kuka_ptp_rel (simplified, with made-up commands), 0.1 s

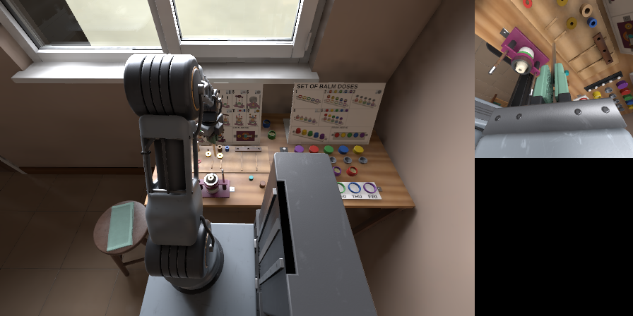R joints 91 28 110 0 42 -62, 51 -434 942, 0 -1 -100, -49 -87 1, 7. Torso joints 529. Base. Head -89 54. Camera -59 94 1547, 1 -58 -81, -100 -2 0

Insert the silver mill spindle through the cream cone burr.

PTP_REL {A1 -0.19, A2 -3.91, A3 4.64, A4 0.00, A5 -0.73, A6 0.19}
GRIP(0.1)
